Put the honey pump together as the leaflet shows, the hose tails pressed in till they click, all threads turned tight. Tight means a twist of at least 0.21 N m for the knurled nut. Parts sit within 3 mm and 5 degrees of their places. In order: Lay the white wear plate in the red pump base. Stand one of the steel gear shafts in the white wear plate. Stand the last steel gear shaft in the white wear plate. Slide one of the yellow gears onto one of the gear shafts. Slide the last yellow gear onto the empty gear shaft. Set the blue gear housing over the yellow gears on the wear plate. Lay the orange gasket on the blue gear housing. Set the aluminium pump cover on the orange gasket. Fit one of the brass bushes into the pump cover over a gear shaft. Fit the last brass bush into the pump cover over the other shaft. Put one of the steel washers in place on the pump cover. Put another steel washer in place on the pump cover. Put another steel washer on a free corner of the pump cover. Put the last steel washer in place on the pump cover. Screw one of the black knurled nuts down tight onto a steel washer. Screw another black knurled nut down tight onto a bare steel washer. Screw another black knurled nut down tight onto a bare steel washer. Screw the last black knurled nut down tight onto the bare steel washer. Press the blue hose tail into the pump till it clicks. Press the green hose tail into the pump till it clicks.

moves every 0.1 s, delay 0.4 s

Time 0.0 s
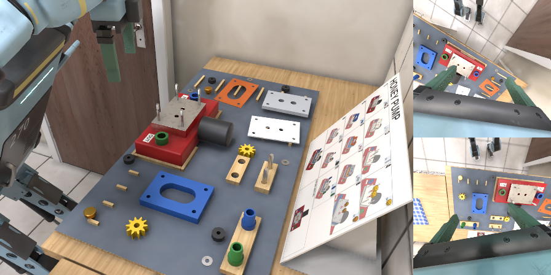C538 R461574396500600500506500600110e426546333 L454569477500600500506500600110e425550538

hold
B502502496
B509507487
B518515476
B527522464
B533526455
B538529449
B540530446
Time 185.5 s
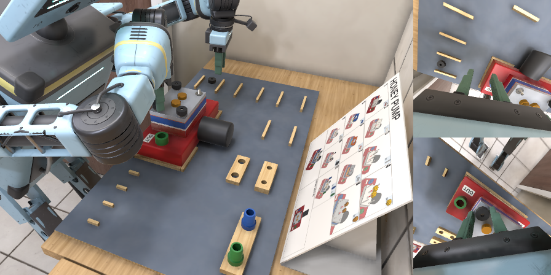C538 R468624438499600500446500584035e459587364 L510621485499600500477500403039e486592554

hold
R500500500500501500487
R500500500500506500500e498489497
R500500500500515500500
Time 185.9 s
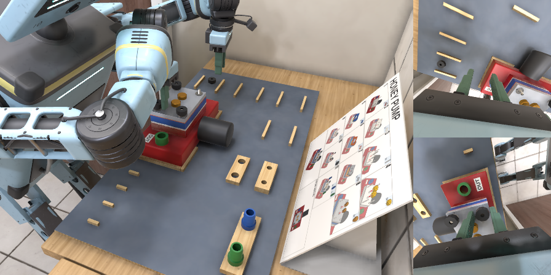C538 R468624438499600500409499541035e460590365 L510621485499600500477500403039e486592554

R500500500500530500500
R500500500500546500500
R500500500500555500493
R500500500500557500504
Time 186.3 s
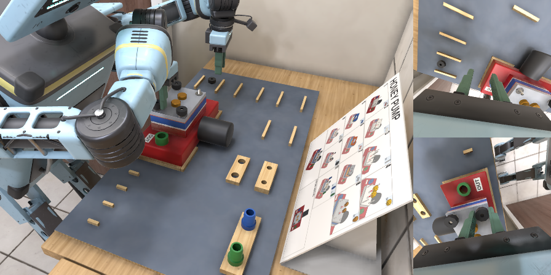C538 R468624438499600500410499544028e459588364 L510621485499600500477500403039e486592554

R501500500500558500500e498488498
R501500500500558500500
R501500500500557500500
R501500499500558500500e496486498
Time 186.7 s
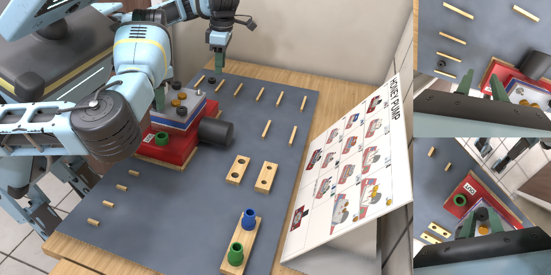C538 R468624438499600500452499588028e459585363 L510621485499600500477500403039e486592554

R501500499500558500500
R501500499500557500500
R501500499500557500500
R500500499500558500500e494482500
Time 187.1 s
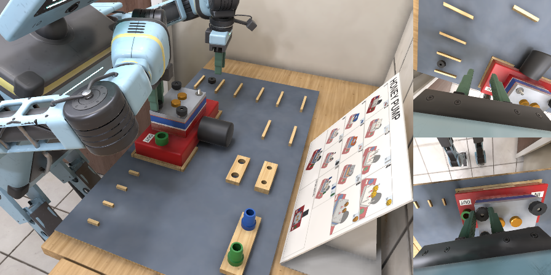C538 R468624439499600500536500593028e457580363 L510621485499600500477500403039e486592554

R500500499500558500500
R500500499500558500500
R500500499500557501500
R500500500500557501500
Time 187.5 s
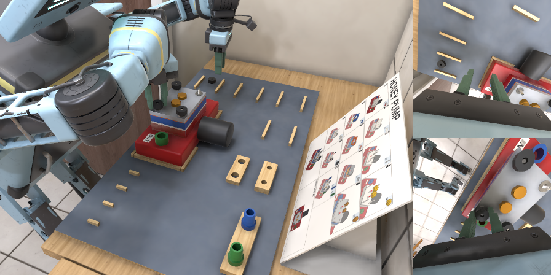C538 R468624439499600500594500533028e456574362 L510621486499600500477500403039e486592554

R500500500500558501500
R500500500500558501500e491480504
R500500500500557501500
R500500500500557501500
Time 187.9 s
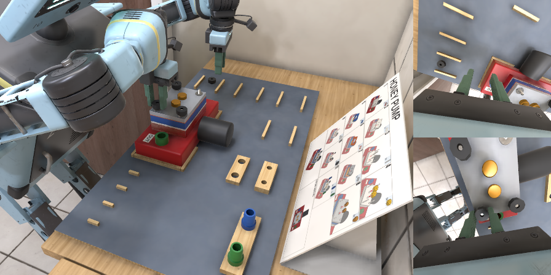C538 R468624438500600501586501449027e453567362 L510621485499600500477500403039e486592554

R500500500500558501500
R500500500500558501500
R500500500500557501500e487479509
R500500500500557501500
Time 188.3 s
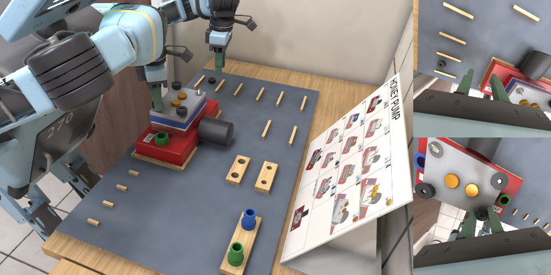C538 R468624438500600500517500401027e449559364 L510621485499600500477500403039e486592554

R500500500500555500500
R500500500500552500500e493490506
R500500500500541500500e501501499
R500500500500521500500
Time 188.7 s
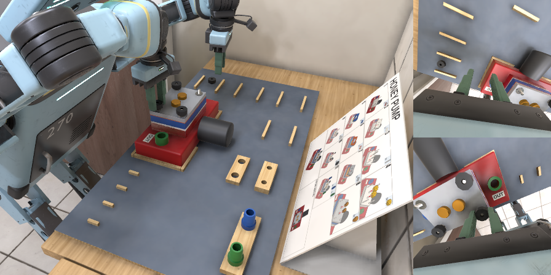C538 R468624438499600500435500424027e445550367 L510621485499600500477500403039e486592554

hold
hold
R500500500500491500510
R500500500500480500508
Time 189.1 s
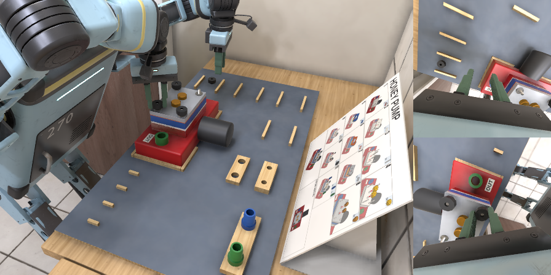C538 R468624438500600501401500488027e441546369 L510621485499600500477500403039e486592554

R500500500500465500500
R500500499500451500500
R500500499500444500500
R500500500500443500500
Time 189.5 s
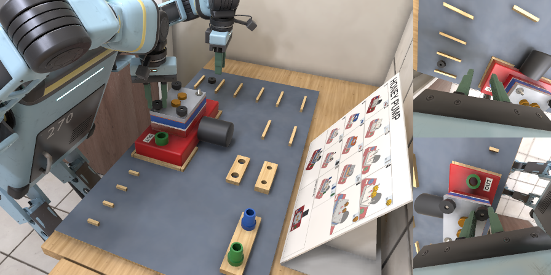C538 R468624438500600501401500488030e442547369 L510621485499600500477500403039e486592554

R500500501500442500500
R500500500500442499500
R500500500500443499500
R500500500500443500500
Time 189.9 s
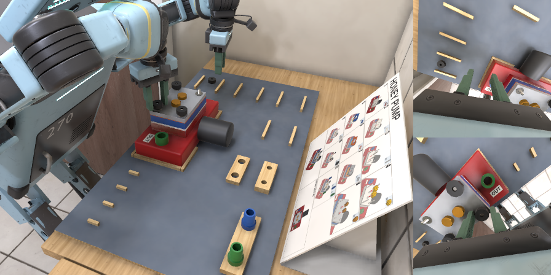C538 R468624438499600501429500429035e447554365 L510621485499600500477500403039e486592554

R500501500500443500500
R500501500500443500500e506514499
R500500500500442500500
R500500500500442500500
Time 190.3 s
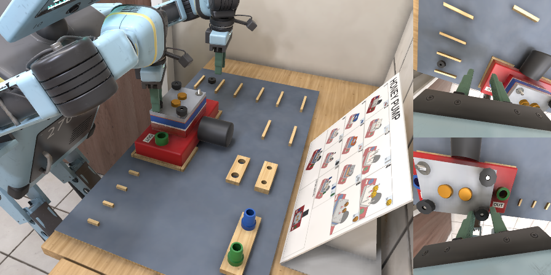C538 R468624438500600500509500400035e451563363 L510621485499600500477500403039e486592554

R500501500500443500500
R500500500500443500500
R500500500500443500500
R500500500500443500500
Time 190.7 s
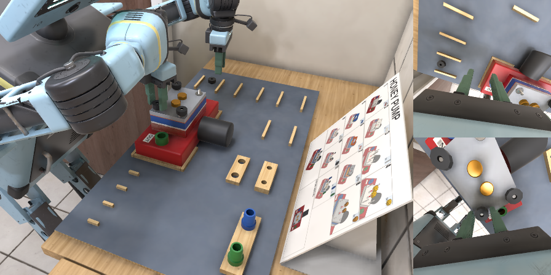C538 R468624438499600500582501442035e454570362 L510621485500600500477500403039e486592554

R500500500500442500500e503511501
R500500500500443500500
R500500500500443500500
R500500500500442500500
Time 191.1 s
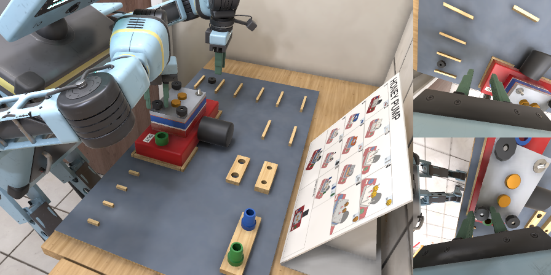C538 R468624438499600500597501525035e457577363 L510621485499600500477500403039e486592554

R500500500500442500500
R500500500500443500500e501506500
R500500500500443500500
R500500500500442500500
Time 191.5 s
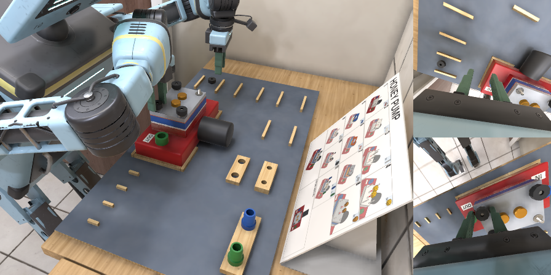C538 R468624438499600500544500590035e458582363 L510621485499600500477500403039e486593554

R500501500500442500500
R500500500500447500500
R500500500500467500500
R500500500500488500500
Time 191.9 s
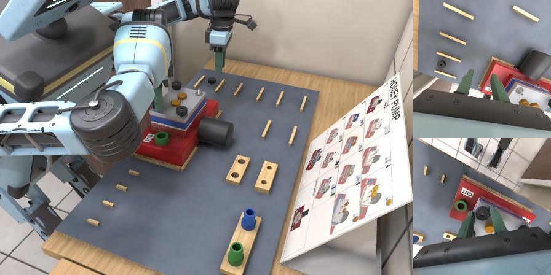C538 R468624438499600500460500591035e459586364 L510621485500600500477500403039e486592554

hold
hold
R500500500500509500487e499492499
R500500500500520500500
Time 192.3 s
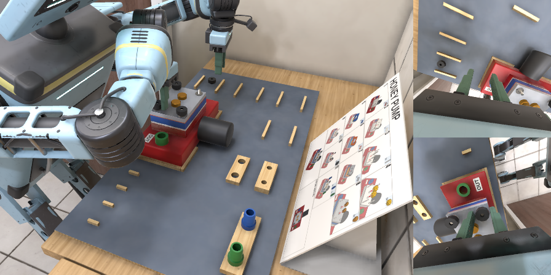C538 R468624438499600500409499542035e459589365 L510621485499600500477500403039e486592554

R500500499500536500500
R500500499500549500500
R500500499500556500492e497486497
R500500500500558500500
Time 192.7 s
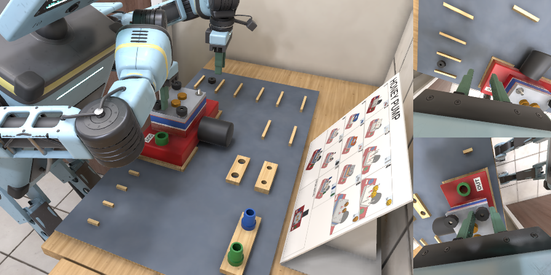C538 R468624439499600500411499545029e459588364 L510621485499600500477500403039e486592554

R500500500500558500500
R500500500500557500500
R500500499500557500500
R500500499500558500500
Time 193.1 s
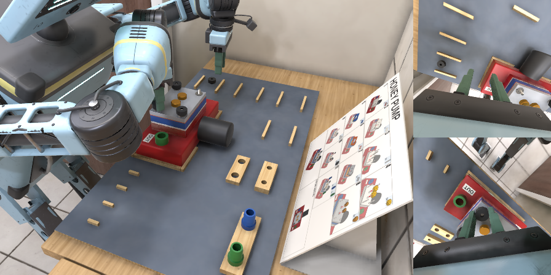C538 R468624439499600500458499591028e458584363 L510621486499600500477500403039e486592554

R500500499500557501500
R500500500500557501500e495484498
R500500500500558500500
R500500500500558500500
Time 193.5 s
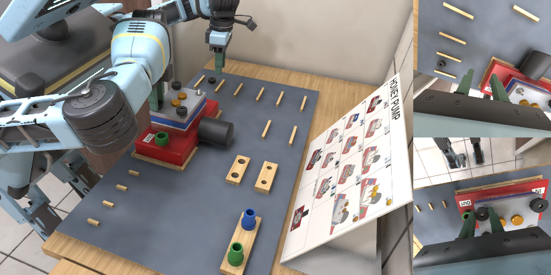C538 R468625438500600500542500591028e457579363 L510621485499600500477500403039e486592554

R500500500500557500500
R500500500500557501500
R500500500500557501500
R500500500500557501500e492481502
